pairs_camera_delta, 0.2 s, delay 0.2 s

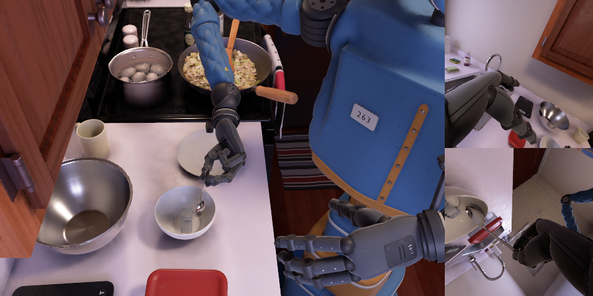R -31 64 935, -60 60 -53, 77 62 -17, 0, tips 17 41 123, 24 54 124, 6 53 124, -14 43 56. L 126 110 599, -64 -8 76, 71 -43 55, 96, tips 17 13 122, 29 -106 124, 6 -107 125, -18 -107 121. Camera 909, 0 -70 -71

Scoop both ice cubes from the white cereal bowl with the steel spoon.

R: position x=-1 y=+0 z=+0 rotation rx=+0.0 ry=+0.0 rz=+0.1 thumb thumb_x=+3 thumb_y=+23 thumb_z=-11 index index_x=-1 index_y=-14 index_z=-6 middle middle_x=+0 middle_y=-9 middle_z=-4 ring ring_x=+0 ring_y=+0 ring_z=+0 | L: position x=+0 y=+0 z=+0 rotation rx=+0.0 ry=-0.1 rz=+0.0
